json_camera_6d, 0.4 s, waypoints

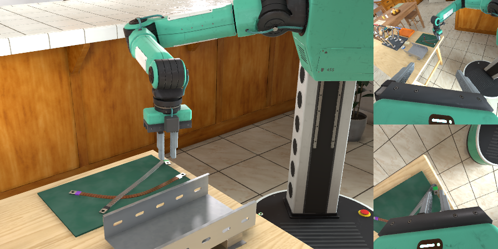R -49 74 1109, -2 92 38, 94 -11 31, 20. L 503 -200 791, -78 47 41, 46 -1 89, 110. Camera 526, 0 -92 -39
{"right": {"position": [-0.049, 0.074, 1.109], "rotation": [-0.330, -0.366, 0.870, 0.944, -0.105, 0.314], "gripper": 0.020}, "left": {"position": [0.503, -0.200, 0.791], "rotation": [-0.423, -0.881, 0.213, 0.460, -0.007, 0.888], "gripper": 0.110}}

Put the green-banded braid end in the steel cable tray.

{"right": {"position": [-0.043, 0.093, 1.106], "rotation": [-0.330, -0.363, 0.872, 0.942, -0.071, 0.327], "gripper": 0.020}, "left": {"position": [0.503, -0.200, 0.791], "rotation": [-0.422, -0.881, 0.213, 0.460, -0.006, 0.888], "gripper": 0.110}}
